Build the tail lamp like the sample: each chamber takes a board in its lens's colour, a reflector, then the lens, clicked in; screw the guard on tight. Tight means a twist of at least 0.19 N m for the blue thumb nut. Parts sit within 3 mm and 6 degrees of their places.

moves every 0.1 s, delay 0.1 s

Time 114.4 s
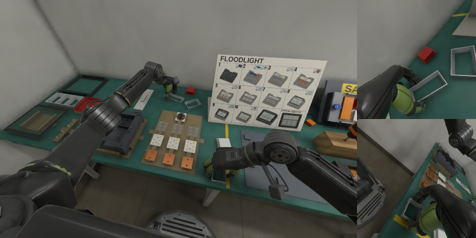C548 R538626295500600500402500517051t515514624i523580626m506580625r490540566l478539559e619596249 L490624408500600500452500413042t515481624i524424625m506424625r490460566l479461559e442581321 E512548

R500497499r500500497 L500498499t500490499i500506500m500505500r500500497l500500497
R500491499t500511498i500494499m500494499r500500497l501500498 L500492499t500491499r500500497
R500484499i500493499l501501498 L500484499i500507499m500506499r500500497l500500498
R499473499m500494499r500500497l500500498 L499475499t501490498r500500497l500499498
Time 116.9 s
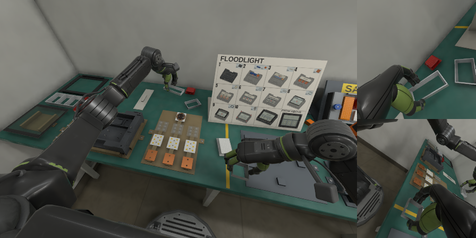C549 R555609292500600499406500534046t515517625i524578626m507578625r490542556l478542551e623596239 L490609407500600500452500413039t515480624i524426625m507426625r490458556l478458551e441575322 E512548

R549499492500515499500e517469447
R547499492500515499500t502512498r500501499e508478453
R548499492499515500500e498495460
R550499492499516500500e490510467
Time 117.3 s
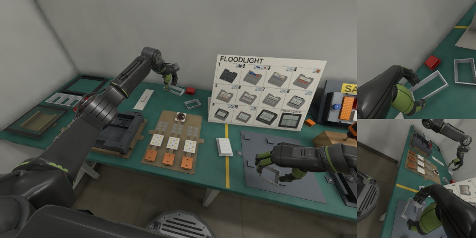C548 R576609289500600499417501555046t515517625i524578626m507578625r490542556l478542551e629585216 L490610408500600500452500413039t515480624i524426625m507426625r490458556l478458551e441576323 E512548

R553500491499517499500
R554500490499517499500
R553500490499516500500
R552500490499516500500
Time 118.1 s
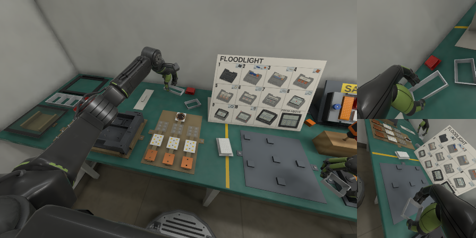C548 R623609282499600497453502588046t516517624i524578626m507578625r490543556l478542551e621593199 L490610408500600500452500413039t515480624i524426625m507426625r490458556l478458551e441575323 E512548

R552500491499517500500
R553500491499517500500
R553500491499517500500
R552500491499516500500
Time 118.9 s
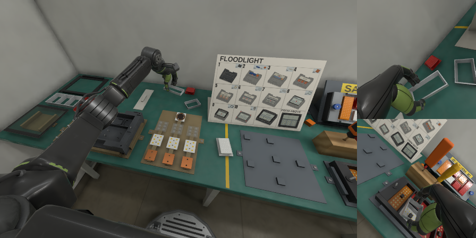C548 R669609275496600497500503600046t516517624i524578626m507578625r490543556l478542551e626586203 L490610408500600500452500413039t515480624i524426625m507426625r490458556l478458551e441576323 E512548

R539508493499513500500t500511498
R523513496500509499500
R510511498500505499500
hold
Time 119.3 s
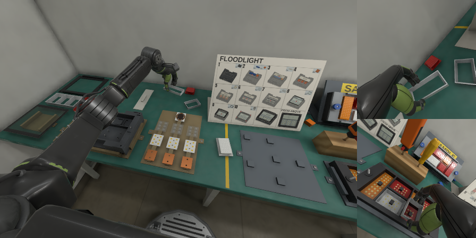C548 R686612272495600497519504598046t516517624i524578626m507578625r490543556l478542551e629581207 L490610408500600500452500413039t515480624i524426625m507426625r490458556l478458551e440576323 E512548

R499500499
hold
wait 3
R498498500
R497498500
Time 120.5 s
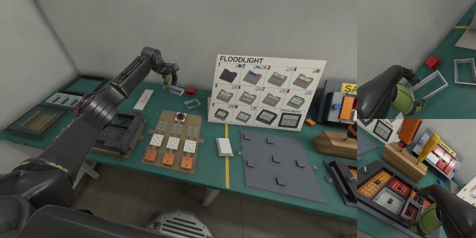C548 R687614272495600497521504598046t516517624i524578626m507578625r490543556l478542551e629582207 L490610408500600500452500413039t515480624i524426625m507426625r490458556l478458551e440576323 E512548

R500503498500500497500
R500503499
R501503500
R502503501
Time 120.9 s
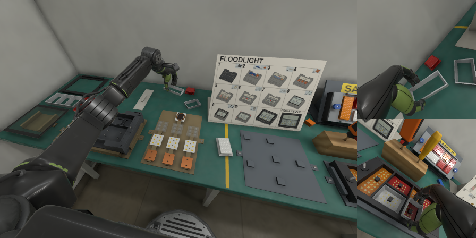C548 R688616272498600497521504598046t516517624i524578626m507578625r490543556l478542551e628583206 L490610408500600500452500413039t515480624i524426625m507426625r490458556l478458551e440576323 E512548

R502503502
R502502502
R501502501501500498500
R498502499503500496500
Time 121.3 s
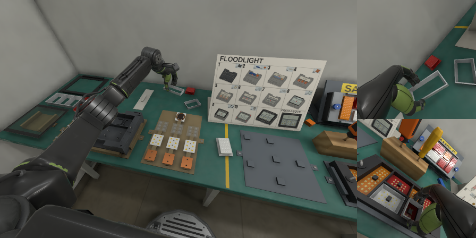C548 R689618273498600497521504598046t516517624i524578626m507578625r490543556l478542551e628583207 L490610408500600500452500413039t515480624i524426625m507426625r490458556l478458551e440576323 E512548

R497501497503500496500
R498500498502500497500
R500499500499500502500
hold
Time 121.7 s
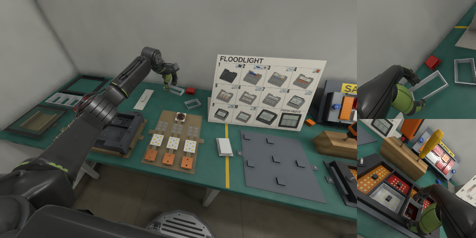C548 R689618273503600500521499598046t516517624i524578626m507578625r490543556l478542551e627586205 L490610408500600500452500413039t515480624i524426625m507426625r490458556l478458551e441576323 E512548

hold
hold
hold
hold
R499500499500500499500
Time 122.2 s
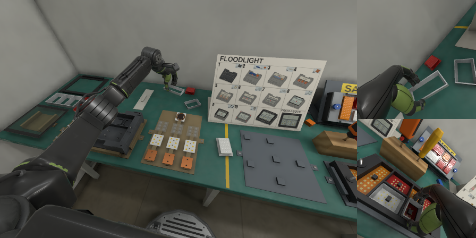C548 R689618273501600499521501598046t516517624i524578626m507578625r490543556l478542551e628584206 L490610408500600500452500413039t515480624i524426625m507426625r490458556l478458551e441575323 E512548

R498501498501500498500t499512499
R498501498501500497500
hold
R500499499500500501500
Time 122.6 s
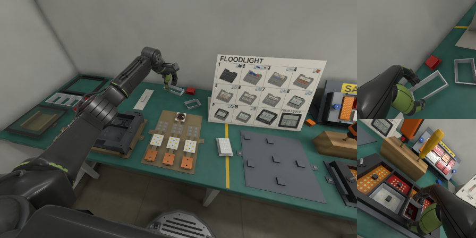C548 R689618273503600500520500598046t515517624i524578626m507578625r490543556l478542551e627586206 L490610408500600500452500413039t515480624i524426625m507426625r490458556l478458551e441576323 E512548

R500499500499500502500
R500499500500500501500
hold
hold
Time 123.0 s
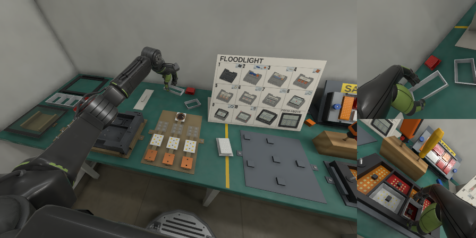C548 R689618273502600499521501598046t515517625i524578626m507578625r490543556l478542551e627585206 L490610408500600500452500412039t515480624i524426625m507426625r490458556l478458551e441575323 E512548

hold
R500496499499500501500
R500493499
R498491498500500503500
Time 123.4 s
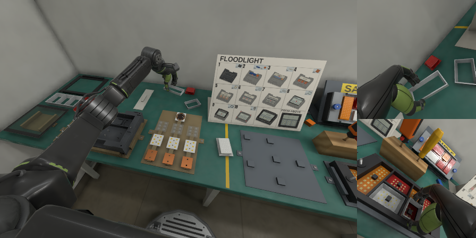C548 R689618273501600498521502598046t515517625i524578626m507578625r490543556l478542551e628584206 L490610408500600500452500413039t515480624i524426625m507426625r490458556l478458551e441575323 E512548

R497493497500500504500
R498495498
R498497499
hold
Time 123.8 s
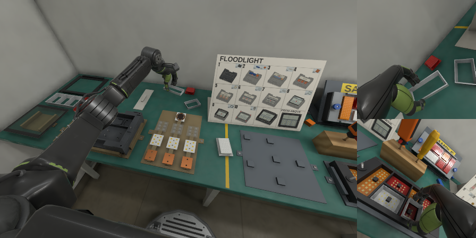C548 R689616272497600498521503598046t514517625i524578626m507578625r490543556l478542551e629582207 L490610408500600500452500413039t515480624i524426625m507426625r490458556l478458551e440576323 E512548

hold
R498499499
R496500499500501499500
R494500499500501497500t502512498m500494498
R496501499
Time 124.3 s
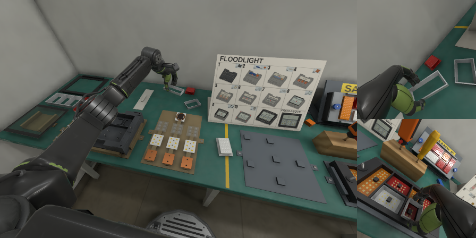C548 R688616272497600498521503598046t514517625i524578626m507578625r490543556l478542551e628583207 L490610408500600500452500413039t515480624i524426625m507426625r490458556l478458551e440576323 E512548

R500502500500501499500
R502503501
R502502501
R502502501
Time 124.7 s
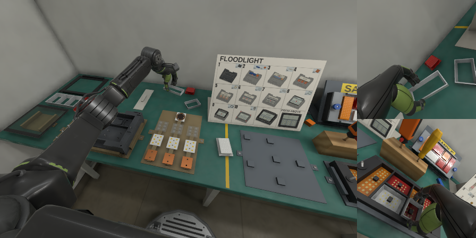C548 R688617272499600498522502597046t515517624i524578626m507578625r490543556l478542551e627585206 L490610408500600500452500412039t515480624i524426625m507426625r490458556l478458551e440576323 E512548

R501503501500500499500
R498503499502500496500
R496502498503500495500
R500500500499500502500
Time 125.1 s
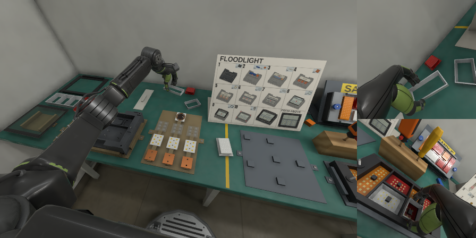C548 R689618273502600499522501597046t515516624i524577626m507577624r490543556l478542551e627585206 L490610408500600500452500413039t515480624i524426625m507426625r490458556l478458551e441576323 E512548

R502500500
R501499500499500502500
R499499499
hold
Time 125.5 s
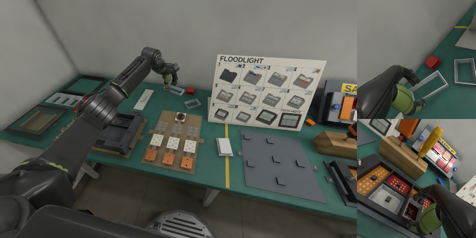C548 R689618273500600497522503598046t515516624i524577626m507577624r490543556l478542551e628584207 L490610408500600500452500413039t515480624i524426625m507426625r490458556l478458551e441575323 E512548

hold
R499501499501500498500
R498502498502501496500
R499499499500500500500
R500499500
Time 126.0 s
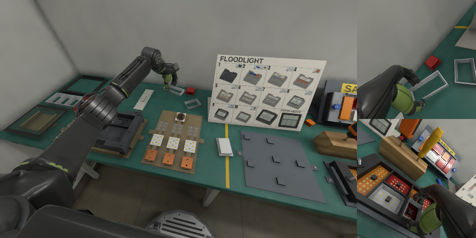C548 R689618273502600499522500597046t515516624i524577626m507578624r490543556l478542551e627586206 L490610408500600500452500413039t515480624i524426625m507426625r490458556l478458551e441575323 E512548

hold
R499499500500500500500
hold
hold
R500498500
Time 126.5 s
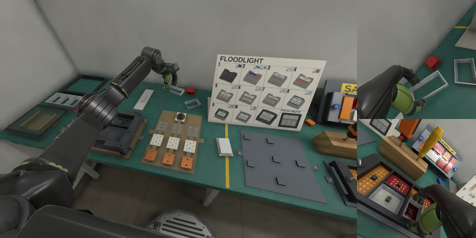C548 R689618273500600498522502598046t515516624i524577626m507577624r490543556l478542551e628584207 L490610408500600500452500413039t515480624i524426625m507426625r490458556l478458551e441576323 E512548

R500496500500501501500
R499493499
R497492497501501501500
R494493495502501501500
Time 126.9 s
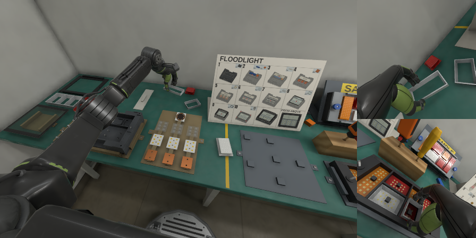C548 R689617273499600498523502597046t515516624i524577626m507578624r490543556l478542551e628584207 L490610408500600500452500413039t515480624i524426625m507426625r490458556l478458551e441575323 E512548

R495496495
hold
hold
hold
hold
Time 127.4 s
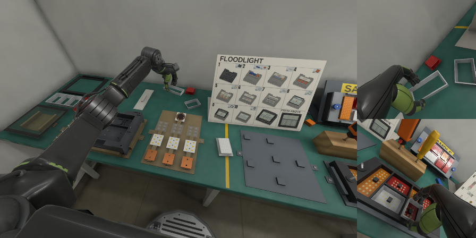C548 R688616272498600499523501597046t515516624i524577626m507578624r490543556l478542551e627585206 L490610408500600500452500412039t515480624i524426625m507426625r490458556l478458551e440576323 E512548

R499499501499499500500
R499501502498498500500
R501502502
R502502502
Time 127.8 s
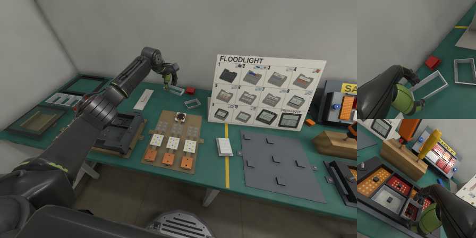C548 R688617272498600497522503598046t515516624i524577626m507578624r490543556l478542551e628584207 L490610408500600500452500413039t515480624i524426625m507426625r490458556l478458551e440576323 E512548

R502502501
R502502501
R501502501501499498500
R498502499503499496500i500495499m499496500
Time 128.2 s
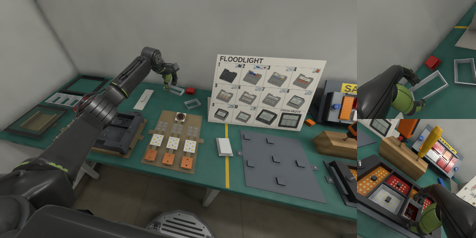C548 R689618273498600497521503598046t516516624i524577626m507577624r490543556l478542551e629583208 L490610408500600500452500413039t515480624i524426625m507426625r490458556l478458551e441576323 E512548

R499499499500501500500
hold
hold
R500500500500500500500
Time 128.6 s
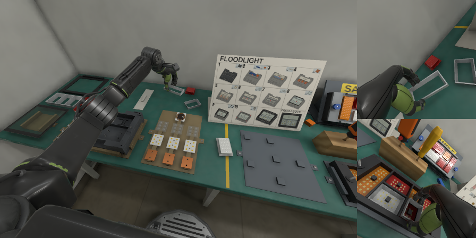C548 R689618273499600497522503598046t516516624i524577625m506577625r490543556l478542551e629583208 L490610408500600500452500413039t515480624i524426625m507426625r490458556l478458551e441575323 E512548

hold
hold
R500502500501500498500
R499504499503499496500
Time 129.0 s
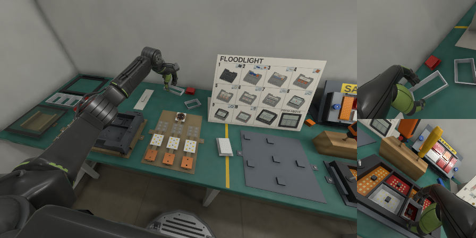C548 R690618273499600497521503598046t516516624i524577625m506577625r490543556l478542551e629583208 L490610408500600500452500412039t515480624i524426625m507426625r490458556l478458551e441575323 E512548

R499504498503500496500
R500499500499501502500
hold
hold
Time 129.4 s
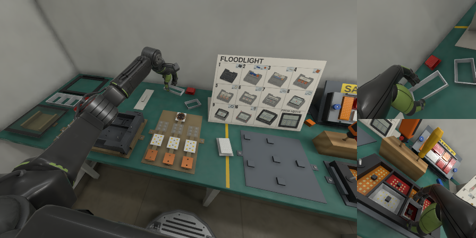C548 R690618273499600498521502598046t516516624i524577625m506577625r490543556l478542551e628584207 L490610408500600500452500412039t515480624i524426625m507426625r490458556l478458551e441575323 E512548

hold
hold
R500499500500500500500
R500498500
R500495500
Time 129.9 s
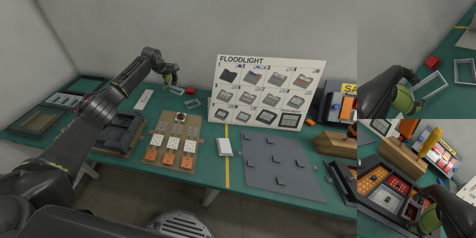C548 R690618273499600498521502598046t516515624i524576625m506576625r490543556l478542551e629584208 L490610408500600500452500413039t515480624i524426625m507426625r490458556l478458551e441575323 E512548

R500493500500500500500t499513499i499497500
R500493499501500501500
R500494499501500502500
Lt502489498i501505499m499506498r500499500
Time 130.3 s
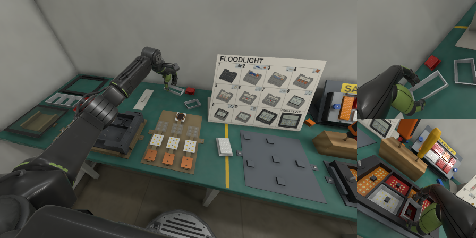C548 R690617273498600498521503598046t516516625i524577625m506577625r490543556l478542551e629583208 L490610408500600500452500413039t515480624i524426625m507426625r490458556l478458551e441575323 E512548

hold
hold
hold
R496497499500500496500 Lt500489498i499504500m499505499
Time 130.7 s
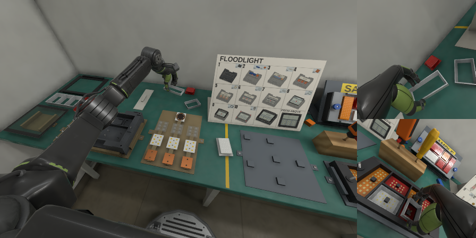C548 R690616273497600498521503598046t516516625i524577626m506577625r490543556l478542551e629582209 L490610408500600500452500413039t516480624i525426625m506426625r490457556l478458551e441575323 E512548

R493497498500500492500
R492497498499500490500
R493498497499499490500t500512498i500494499m500494499
R496499498499499494500
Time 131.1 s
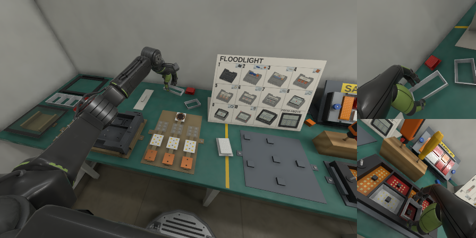C548 R688616273506600497521501598046t515517625i524578626m506578625r490543556l478542551e627586205 L490610408500600500452500413039t516480624i524426626m505426625r490457556l478458551e440576323 E512548

R500502500
R502502502500500499500
R502503502
R501502500501500498500
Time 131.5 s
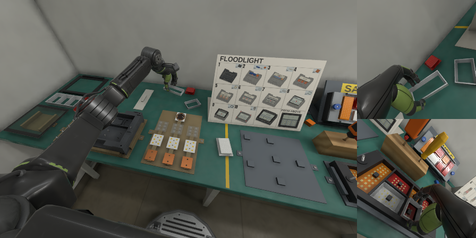C548 R688617273512599496520501598046t515517625i524577625m506578625r490543556l478542551e626587204 L490610408500600500452500412039t516480624i524426626m505426625r490457556l478458551e441576323 E512548

R498502498502500496500
R496502498503500496500
R497502498
R500499500500500500500
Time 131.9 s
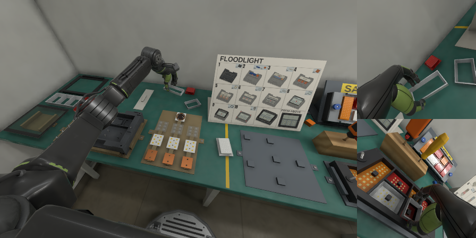C548 R689617273517599499520497598046t514517624i524577625m506578625r490543556l478542551e624590203 L490610408500600500452500413039t516480624i524426626m505426625r490457556l478458551e441576323 E512548

R500498500 Lt499489498i500506499m500505499
hold
R499498500500500500500
hold
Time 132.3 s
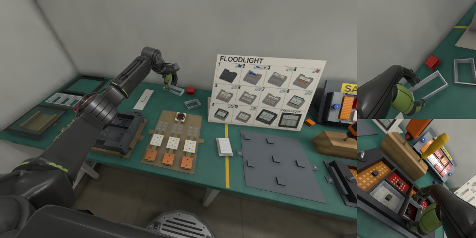C548 R689617273516599499520498598046t515516624i524577625m506577625r490543556l478542551e624590203 L490610408500600500452500413039t515480624i524426625m505426625r490457556l478458551e441575323 E512548

hold
hold
R498500499
R498502499
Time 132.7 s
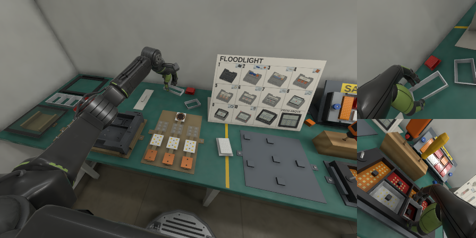C548 R689617273516599499520498598046t515516624i524577625m506577625r490543556l478542551e624590203 L490610408500600500452500413039t514480624i524426625m505426625r490457556l478458551e441576323 E512548

hold
hold
R499499500t502512498i499495499
hold
hold
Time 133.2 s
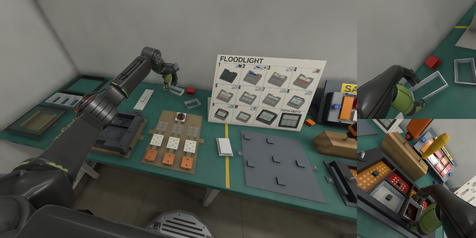C548 R689618273516599499520498598046t514516624i524577625m506577625r490543556l478542551e624590203 L490610408500600500452500412039t514480624i524426625m505426625r490457556l478458551e441576323 E512548

R499499499
hold
hold
R499495499
R498492499
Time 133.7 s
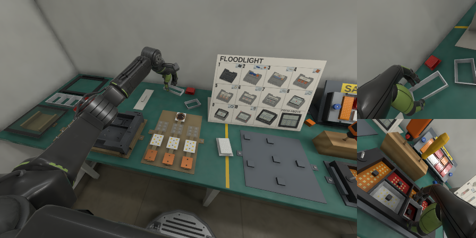C548 R689618273516599499520498598046t515516624i524577625m506577625r490543556l478542551e624590203 L490610408500600500452500413039t514480624i524426625m505426625r490457556l478458551e441575323 E512548

R496492496500500503500
R493494493499500505500 Lt502489499i499505499m501505499
R495496494499500504500
hold
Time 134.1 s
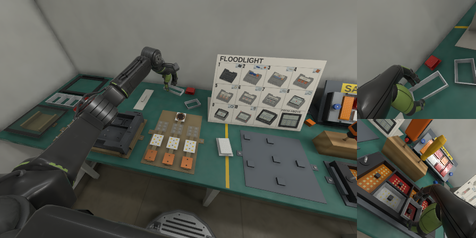C548 R687615271512599498520500598046t516516624i524577625m506577625r490543556l478542551e624589202 L490610408500600500452500413039t515480624i524426625m506426625r490457556l478458551e441575323 E512548

hold
hold
R499499501
R501499502499500501500
R503500502498500501500
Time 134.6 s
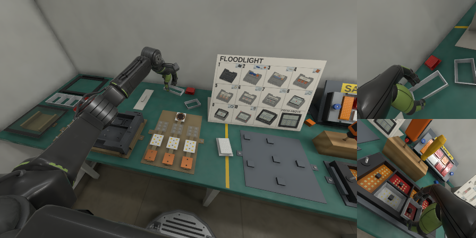C548 R687615271511599498520500598046t516516624i524577625m506577625r490543556l478542551e625589203 L490610408500600500452500412039t515480625i524426625m507426625r490457556l478458551e441576323 E512548

R504501502498500501500
R503502502
R502502501
R502502501
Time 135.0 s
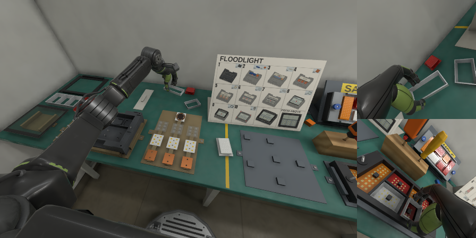C548 R688616273509599495520503598046t516516624i524577625m506577625r490543556l478542551e626586205 L490610408500600500452500413039t515480625i524426625m507426625r490457556l478458551e440576323 E512548

R503502501500500499500
R502502501501500498500t499513498i499495500m501495498
R499498499500500500500
hold
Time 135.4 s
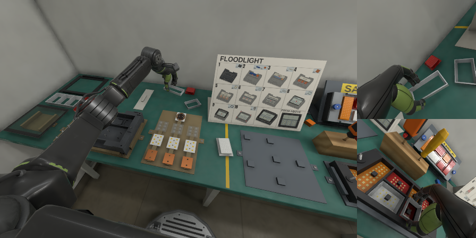C548 R690618273510599496520502598046t517516624i524577625m507576625r490543556l478542551e627586205 L490610408500600500452500412039t515480625i524426625m507426625r490457556l478458551e441576323 E512548

hold
hold
Rt498512498
hold
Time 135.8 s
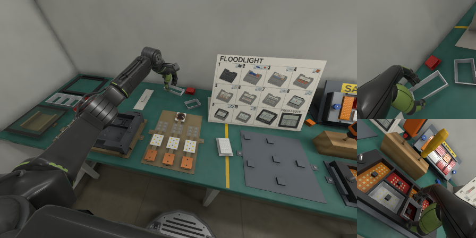C548 R689617273509599495520503598046t516516624i523577625m507577625r490543556l478542551e627586205 L490610408500600500452500413039t515480625i524426625m507426625r490457556l478458551e441575323 E512548

hold
R499501499502500497500
R499503498503500494500
R500502498503500495500
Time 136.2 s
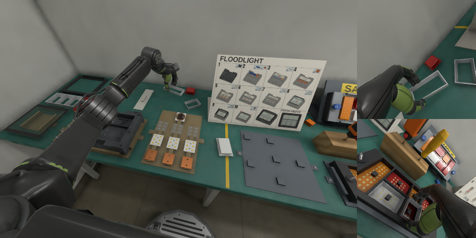C548 R689618273512599497520501598046t516516624i523577625m507577624r490543556l478542551e626587205 L490610408500600500452500413039t515480625i524426625m507426625r490457556l478458551e441576323 E512548

R500499500499500502500
hold
hold
hold
